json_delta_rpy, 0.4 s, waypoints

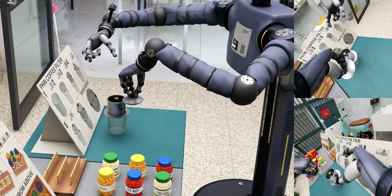R 657 -110 263, -10 87 -48, 99 11 0, 85, tips 15 -3 124, 24 96 125, 6 96 126, -10 40 66, -21 39 59. L 598 118 197, -1 0 -100, -55 83 0, 6, tips 15 -36 124, 24 -55 124, 6 -60 125, -10 -43 56, -22 -42 51. Base. Camera 1066 1636 929, -29 -86 -43, -95 31 2

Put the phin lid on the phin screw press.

{"right": {"position": {"x": 0.2, "y": -0.4, "z": -0.2}, "grip": 0.89, "thumb": {"thumb_x": 0.1, "thumb_y": 0.0, "thumb_z": 0.0}, "index": {"index_x": 0.0, "index_y": 0.1, "index_z": 0.0}, "middle": {"middle_x": 0.0, "middle_y": 0.1, "middle_z": 0.0}, "ring": {"ring_x": -0.1, "ring_y": 0.3, "ring_z": -0.6}, "little": {"little_x": 0.7, "little_y": -0.3, "little_z": -0.6}}, "left": {"position": {"x": 31.1, "y": -60.8, "z": -1.9}, "rotation": {"roll": -0.4, "pitch": -0.7, "yaw": -0.1}, "grip": 0.00, "thumb": {"thumb_x": 0.0, "thumb_y": -12.1, "thumb_z": -3.8}, "index": {"index_x": -1.4, "index_y": 2.9, "index_z": -1.2}, "middle": {"middle_x": -0.4, "middle_y": 8.9, "middle_z": -3.8}, "ring": {"ring_x": -0.1, "ring_y": -0.1, "ring_z": -0.2}, "little": {"little_x": 0.6, "little_y": 0.8, "little_z": 0.8}}, "base": {"forward": -0.1, "left": 0.0, "turn_left": 0.0}}
